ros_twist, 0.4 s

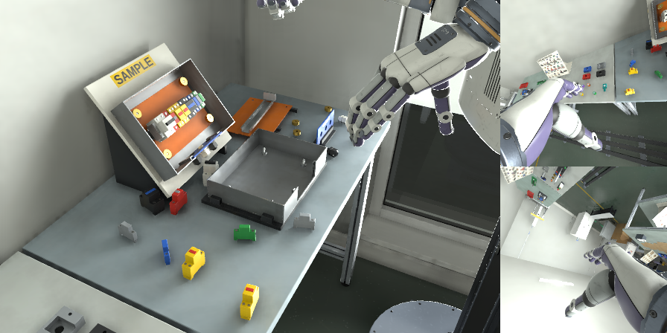R 577 66 645, 28 75 60, -4 64 -77, 96, tips 15 -12 123, 21 106 124, 4 106 125, -13 107 122, -28 104 102. L 414 333 514, 0 0 -100, -100 0 0, 96, tips 15 12 123, 21 -106 124, 4 -106 125, -13 -107 122, -28 -104 102. Base. Camera 624 859 837, -3 -81 -59, -100 3 0

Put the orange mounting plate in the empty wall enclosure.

right_twist: {linear: {x: 0.144, y: -0.217, z: 0.042}, angular: {x: 1.61, y: 2.14, z: -0.30}}
right_gripper: {position: 0.096}
right_thumb: {thumb_x: 0.000, thumb_y: 0.000, thumb_z: 0.000}
right_index: {index_x: 0.000, index_y: 0.000, index_z: 0.000}
right_middle: {middle_x: 0.000, middle_y: 0.000, middle_z: 0.000}
right_ring: {ring_x: 0.000, ring_y: 0.000, ring_z: 0.000}
right_little: {little_x: 0.000, little_y: 0.000, little_z: 0.000}
left_twist: {linear: {x: 0.000, y: 0.000, z: 0.000}, angular: {x: 0.00, y: 0.00, z: 0.00}}
left_gripper: {position: 0.096}
left_thumb: {thumb_x: 0.000, thumb_y: 0.000, thumb_z: 0.000}
left_index: {index_x: 0.000, index_y: 0.000, index_z: 0.000}
left_middle: {middle_x: 0.000, middle_y: 0.000, middle_z: 0.000}
left_ring: {ring_x: 0.000, ring_y: 0.000, ring_z: 0.000}
left_little: {little_x: 0.000, little_y: 0.000, little_z: 0.000}
cmd_vel: {linear: {x: 0.000, y: 0.000}, angular: {z: 0.000}}
